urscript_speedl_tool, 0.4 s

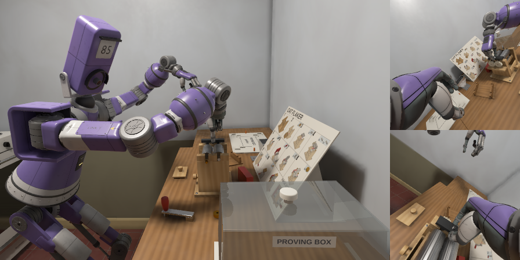R 56 264 879, -2 100 1, 6 -1 100, 8, tips 15 31 124, 15 62 125, 6 45 63, -10 43 56. L -24 123 1219, 18 98 -10, -85 21 48, 45, tips 15 -17 124, 24 -77 126, 7 -77 126, -10 -40 66. Base. Camera 437, -1 25 97, 100 6 0

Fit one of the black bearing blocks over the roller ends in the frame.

speedl(in_tool([0.000, 0.000, 0.021, 0.00, 0.00, 0.00]), a=5) # right
rq_move(255) # right
set_thumb([0.000, 0.000, 0.000]) # right
set_index([0.000, 0.000, 0.000]) # right
set_middle([0.000, 0.000, 0.000]) # right
set_ring([0.000, 0.000, 0.000]) # right
speedl(in_tool([0.000, 0.000, 0.000, 0.00, 0.00, 0.00]), a=5) # left
rq_move(136) # left
set_thumb([0.000, 0.000, 0.000]) # left
set_index([0.000, 0.000, 0.000]) # left
set_middle([0.000, 0.000, 0.000]) # left
set_ring([0.000, 0.000, 0.000]) # left
set_base([0.000, 0.000, 0.000])
